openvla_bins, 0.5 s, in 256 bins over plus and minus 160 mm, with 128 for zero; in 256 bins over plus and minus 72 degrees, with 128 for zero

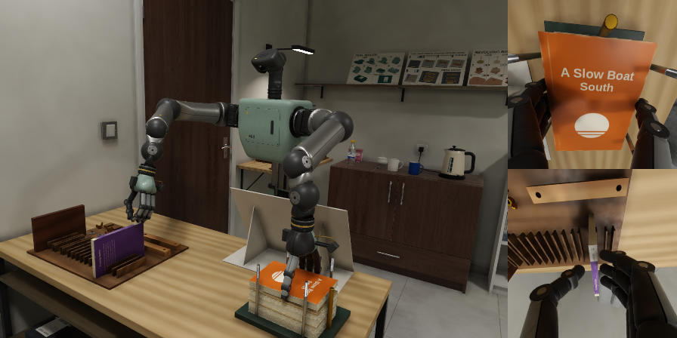R -409 163 1233, -22 97 -12, 86 14 -49, 22, tips 0 -21 145, 23 19 147, 0 19 147, -23 19 147. L 118 295 943, -4 98 20, -55 14 -82, 124, tips 0 74 145, 23 -67 146, 0 -67 147, -23 -67 147. Base. Camera 592, 4 -98 -21

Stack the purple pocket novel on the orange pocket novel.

122 142 121 128 128 128 44 128 128 128 128 128 128 128 128 128 128 128 128 130 130 124 125 129 131 221 128 128 128 128 128 128 128 128 128 128 128 128 128 128 128
